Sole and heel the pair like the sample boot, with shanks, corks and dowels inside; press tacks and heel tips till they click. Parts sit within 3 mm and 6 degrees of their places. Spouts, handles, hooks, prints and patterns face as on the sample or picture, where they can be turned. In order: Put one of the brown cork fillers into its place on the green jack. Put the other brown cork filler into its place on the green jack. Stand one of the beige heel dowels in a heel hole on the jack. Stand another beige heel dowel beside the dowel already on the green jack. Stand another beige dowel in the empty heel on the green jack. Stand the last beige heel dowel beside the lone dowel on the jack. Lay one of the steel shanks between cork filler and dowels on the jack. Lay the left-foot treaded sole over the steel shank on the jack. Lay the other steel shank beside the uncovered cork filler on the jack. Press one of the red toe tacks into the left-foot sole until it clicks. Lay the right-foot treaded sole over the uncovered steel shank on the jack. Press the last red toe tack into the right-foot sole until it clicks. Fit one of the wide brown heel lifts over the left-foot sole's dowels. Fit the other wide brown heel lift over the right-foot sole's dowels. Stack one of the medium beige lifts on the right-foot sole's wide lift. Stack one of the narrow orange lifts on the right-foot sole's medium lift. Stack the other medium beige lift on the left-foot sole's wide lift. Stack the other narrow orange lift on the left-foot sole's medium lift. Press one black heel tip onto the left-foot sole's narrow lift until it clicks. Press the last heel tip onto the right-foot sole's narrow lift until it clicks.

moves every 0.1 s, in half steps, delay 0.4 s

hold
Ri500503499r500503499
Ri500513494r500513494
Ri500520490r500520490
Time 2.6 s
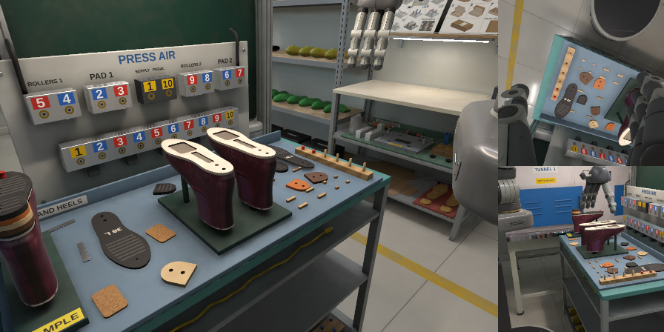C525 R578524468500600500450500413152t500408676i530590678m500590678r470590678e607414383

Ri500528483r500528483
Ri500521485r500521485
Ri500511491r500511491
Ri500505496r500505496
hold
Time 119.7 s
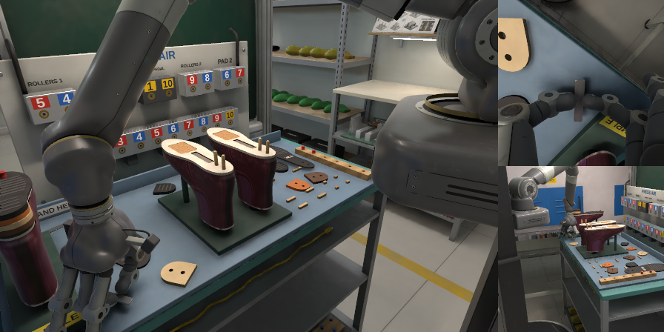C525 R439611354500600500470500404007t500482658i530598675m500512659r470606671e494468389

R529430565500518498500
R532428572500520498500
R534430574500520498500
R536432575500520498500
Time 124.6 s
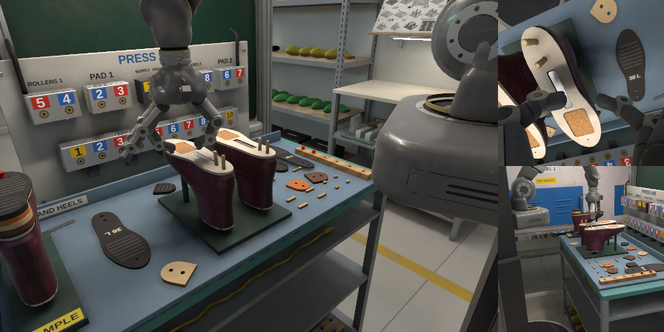C525 R462564413500600500403500476045t500466660i530624658m500534664r470623658e537429406

R448534495500570500500
R450538496502570502500t500499500i500501499
R450540494502572502500
R452540494500572502500
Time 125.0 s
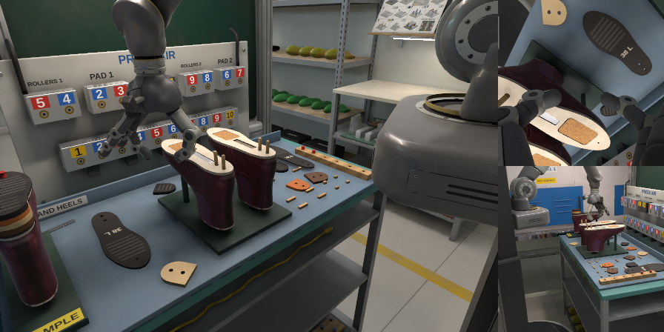C525 R450568411501600499405501532056t500460665i530624658m500539667r470624657e526434402

R451542498500572502500
R451542498502572500500
R454542497502570500500
R456542497502570502500
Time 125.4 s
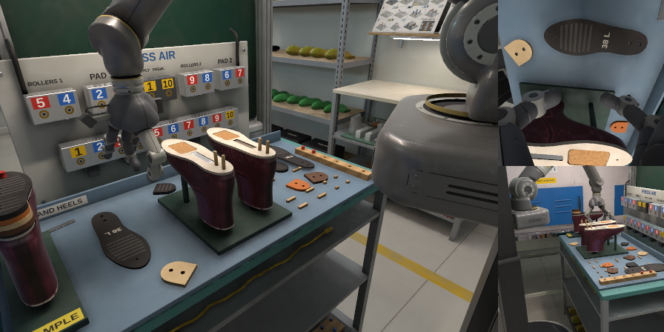C525 R438577409501600499437501578057t500459665i530625656m500539667r470624657e514443399

R458542497502570502500
R462540498502570502500
R466538497500572502500e471544484
R470540498500572502500e472546486
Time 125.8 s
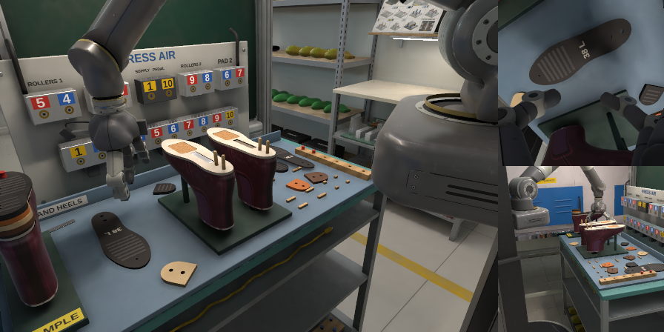C525 R428587409501600500488501599057t500459665i530625657m500539667r470624657e503453394

R473544501502570500500e473548482
R478548499502560500500e475550485
R482548500500546502500e480546488
R492538500500526502500e487532491
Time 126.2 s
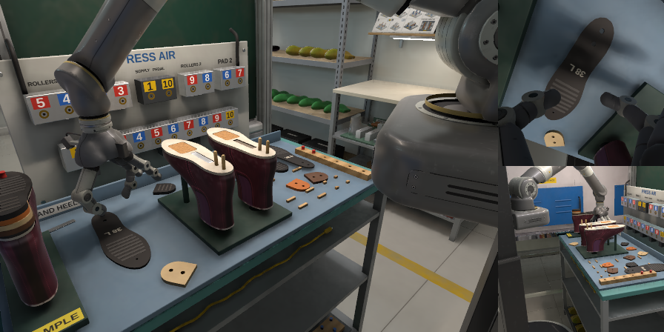C525 R419596408500600499543501590057t500459665i530625657m500539667r470624657e495464389

R498524502502510502500e494516499
R500510500e498504500
R500504500500500500500
R500500500
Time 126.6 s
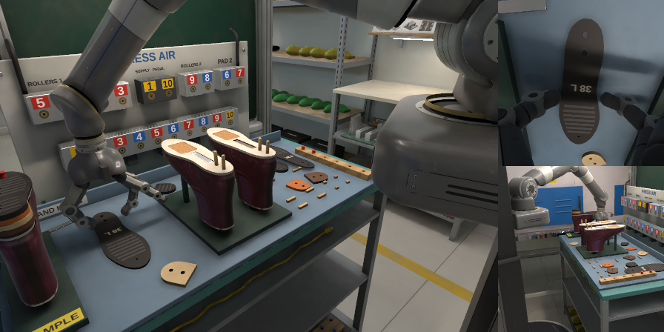C525 R415606408500600499576500565057t500459665i530625657m500539667r470624657e489476385

hold
hold
hold
R498512502
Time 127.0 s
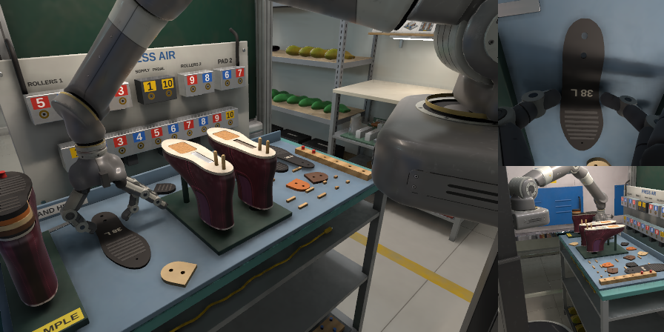C525 R414609408500600500577500563057t500459665i530625657m500539667r470624657e489478385

R497522504
R499524504
R500518502
R500512500
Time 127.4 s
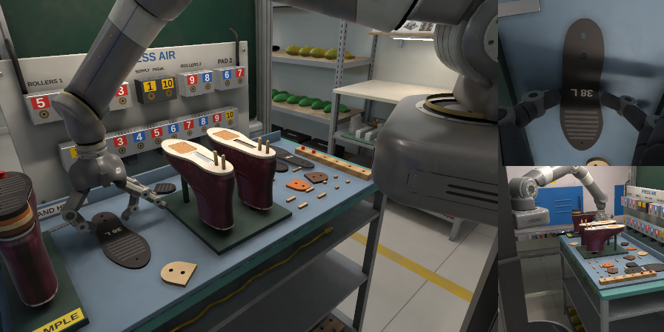C525 R414609408500600500577500564057t500459665i530625657m500539667r470624657e489478385

R500506500
hold
hold
hold
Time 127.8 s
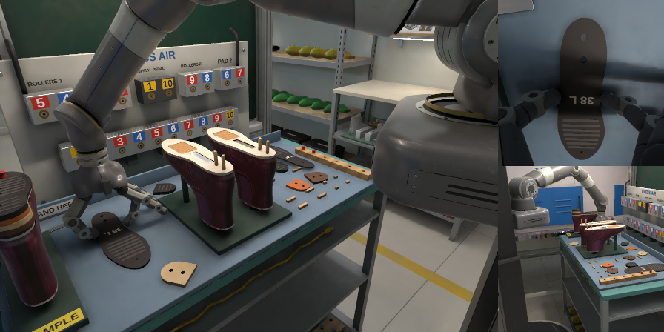C525 R414613409500600500577500564056t500459664i530625657m500539667r470624657e488482386

Rt500505495
Rt500505494
R500504500t500504495
Rt500501502i500497502m500493499r500498502
Ri500495505m500493499r500496504
Ri500494505m500493498r500494505
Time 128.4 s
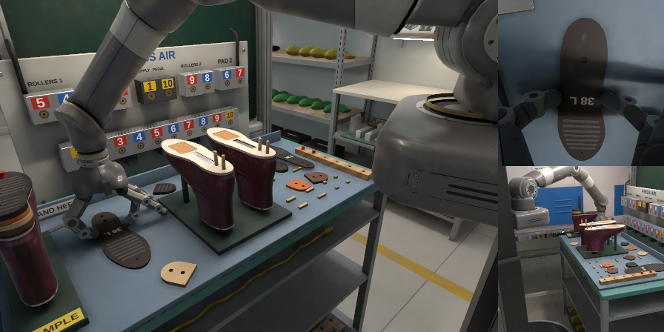C525 R414614409500600500577500563054t500461662i530625657m500539666r470624657e488482386

Rt500503500i500495505
Ri500496503
Ri500497502m500495498r500497502
R502502500t500504499m500494498r500497502
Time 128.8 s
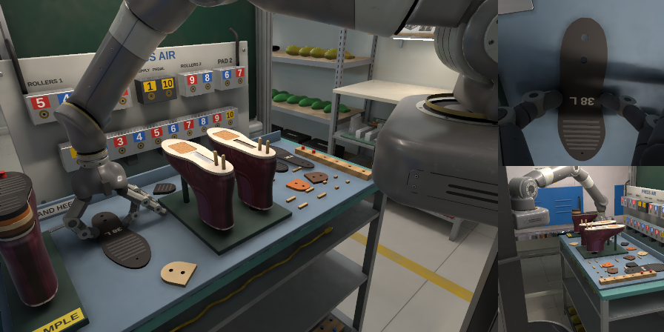C525 R414614409500600500577500563053t500461662i530622659m500537666r470622659e487483385

R502500500i500497502m500493498r500496503
R500498500
Rt500506498i500496503m500492497r500496503
Ri500496503m500491497r500496503
Rt500507498i500496503m500490497r500496503
Rt500508497i500496502m500489496r500496502
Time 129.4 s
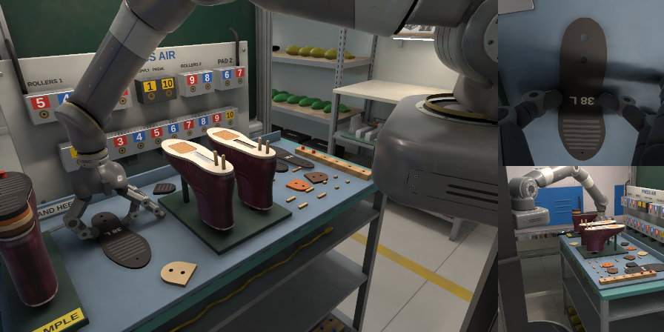C525 R414613409500600500577500563051t500461662i530615664m500536665r470615664e488482386

hold
Rt500509497i500497502m500487496r500497502
Ri500497502m500486495r500497502
R500498500t500510496i500496503m500485495r500496502
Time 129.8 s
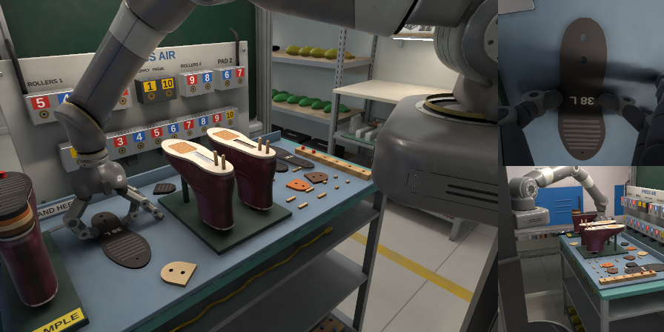C525 R414613409500600500577500564051t500461662i530611668m500536665r470611668e488482386

R500496500
R500494500t500511496i500495502m500483494r500496502
R500488500t500512496i500496502r500496502
R500480500500498500500t500512495i500496502m500482493r500496503
R502468498500494500500
R505458497500488500500t500513495i500496502m500480493r500496502
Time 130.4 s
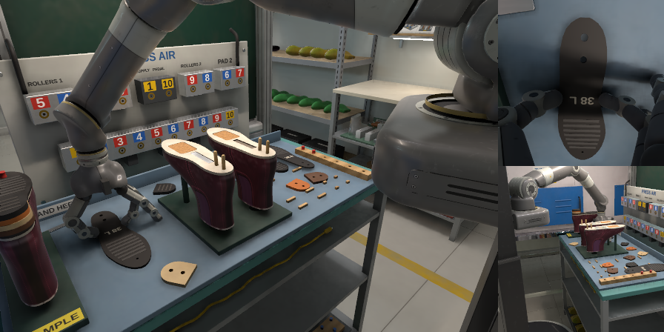C525 R414613409500600500577500564051t500461662i530606671m500536665r470605671e488482385

R503440496500480500500t500514495i500496502m500479492r500496502
R506424493498470500500
R510408492498458500500i500497502r500497501
R516398491500450498500
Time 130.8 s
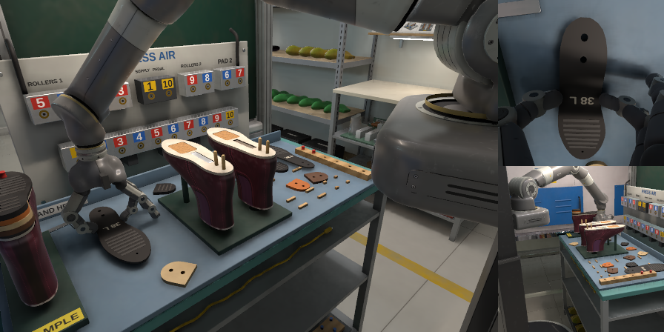C525 R414609409500600500576500565051t500461662i530601673m500536665r470601673e489478385

R522394492500444498500
R528394493498442498500
R536400501500440498500
R544410505500434498500e557434520
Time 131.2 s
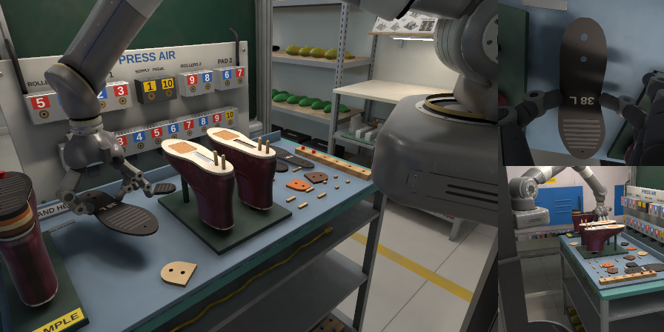C525 R415592407499600500558501581051t500461663i530597675m500536665r470597675e493466385

R548426504498430498500
R551444509498428498500
R553460511498426498500
R555470511500426498500
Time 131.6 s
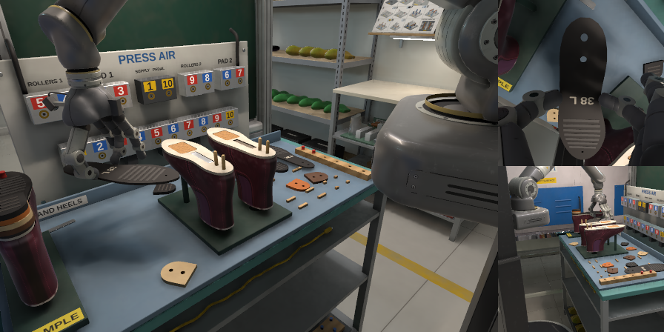C525 R422569406499600501517500598051t500461663i530596676m500536665r470595676e504448386

R554476513500426498500
R554480513500426498500
R554484513498426498500
R555486511498426498500
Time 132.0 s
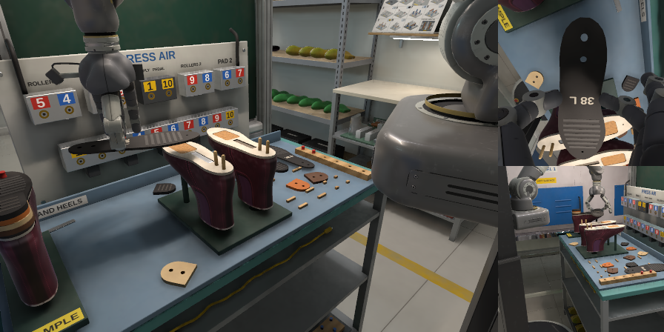C525 R433556408499600500462500592051t500461663i530596676m500536665r470595676e517436391

R555488511500428498500
R554490513500426498500
R554492513500426498500
R554494513500426500500
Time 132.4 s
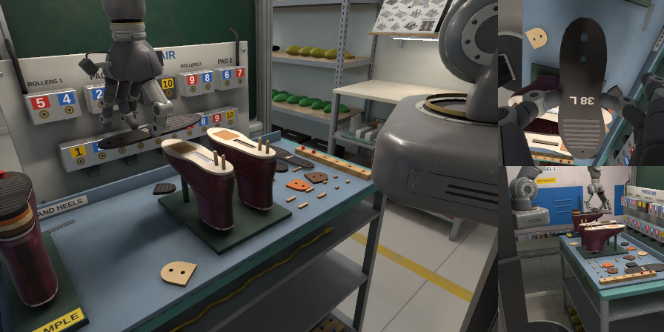C525 R445552411499600500417499556051t500461663i530596676m500536665r470595676e527429394

R554498513500426500500
R554506513500428498500
R547516512500436498500e529496520
R537528508500450498500
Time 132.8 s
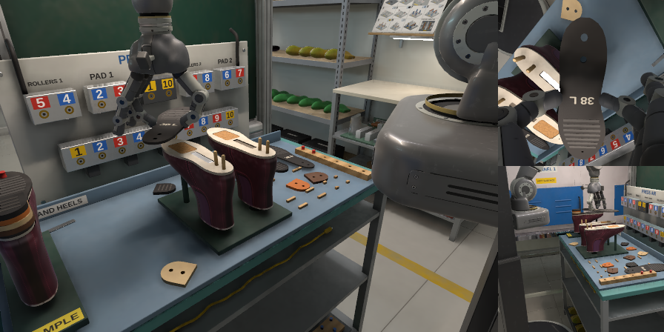C525 R457549413500600500400500501051t500461663i530596676m500536665r470595676e537424397

R524532505500470498500
R510528502500488500500
R502518500500496500500
hold
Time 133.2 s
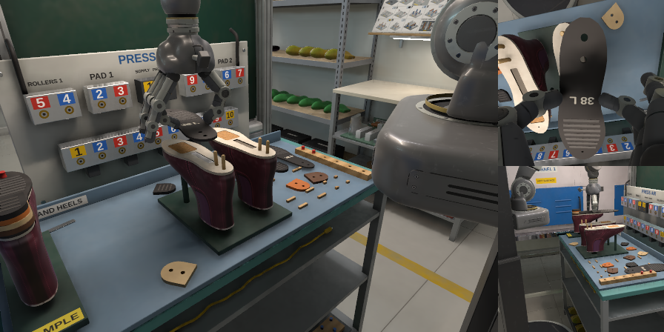C525 R468550416499600500411500454051t500461663i530596676m500536665r470595676e546422400

R500500500
hold
hold
R500502500
